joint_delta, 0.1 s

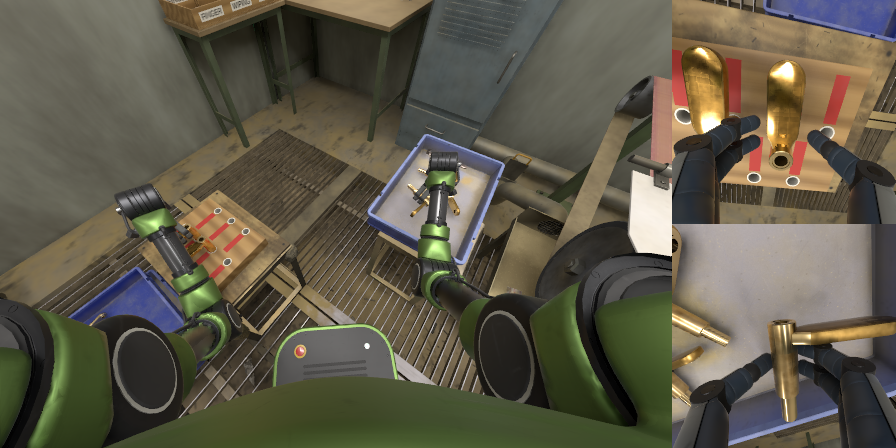R joints 16 25 87 -17 -80 -141, 641 -389 579, 5 13 -99, -60 80 7, 21, tips 0 -18 144, 12 20 147, -12 19 146. L joints 29 15 113 -15 -89 -161, 503 487 639, 2 1 -100, 60 80 2, 49, tips 0 34 145, 12 -33 146, -12 -32 146. Torso joints 292. Base. Head -4 58. Camera 103 -5 1283, 53 -4 -85, -7 -100 0

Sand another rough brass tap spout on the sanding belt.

R534469585519438590485t500515494i500486495m500486495 L499510511499479495502t500501500i500499500m500499500 B500500500 E500500
